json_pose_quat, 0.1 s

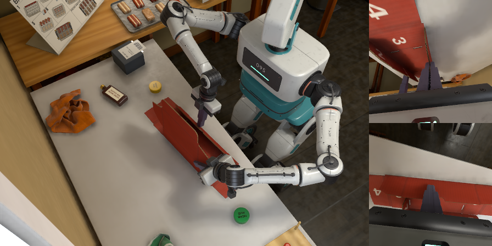R 402 -56 53, 18 -1 -98, 2 100 0, 0. L 536 90 76, 1 -72 -70, 100 0 2, 2. Base. Camera 959 613 1388, -32 -45 -84, -78 62 -3
{"right": {"position": [0.402, -0.056, 0.053], "rotation": [0.091, 0.010, 0.996, -0.002], "gripper": 0.000}, "left": {"position": [0.536, 0.090, 0.076], "rotation": [0.282, 0.654, 0.649, -0.269], "gripper": 0.002}, "base": [0.000, 0.000, 0.000]}

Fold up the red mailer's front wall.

{"right": {"position": [0.412, -0.056, 0.044], "rotation": [0.096, 0.010, 0.995, -0.001]}, "left": {"position": [0.532, 0.089, 0.070], "rotation": [0.270, 0.663, 0.643, -0.272], "gripper": 0.000}}
